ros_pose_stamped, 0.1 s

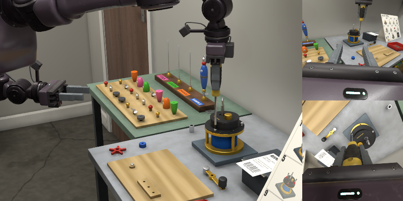R 448 -463 231, -1 0 -100, 87 50 -1, 33. L 296 -76 162, 50 -87 1, -87 -50 0, 49. Base. Camera -629 -1207 693, 69 63 -36, 67 -75 -4
right_pose: {position: {x: 0.4477, y: -0.4629, z: 0.2311}, orientation: {x: -0.499, y: -0.867, z: 0.002, w: 0.002}}
right_gripper: {position: 0.0326}
left_pose: {position: {x: 0.2956, y: -0.0764, z: 0.1620}, orientation: {x: 0.610, y: -0.354, z: 0.615, w: 0.353}}
left_gripper: {position: 0.0492}
base: {forward: 0.0000, left: 0.0000, turn_left: 0.000}

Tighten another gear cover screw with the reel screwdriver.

right_pose: {position: {x: 0.4480, y: -0.4633, z: 0.2265}, orientation: {x: -0.501, y: -0.866, z: -0.002, w: 0.001}}
right_gripper: {position: 0.0000}
left_pose: {position: {x: 0.2962, y: -0.0767, z: 0.1618}, orientation: {x: 0.610, y: -0.354, z: 0.615, w: 0.353}}
base: {forward: 0.0001, left: -0.0001, turn_left: 0.000}
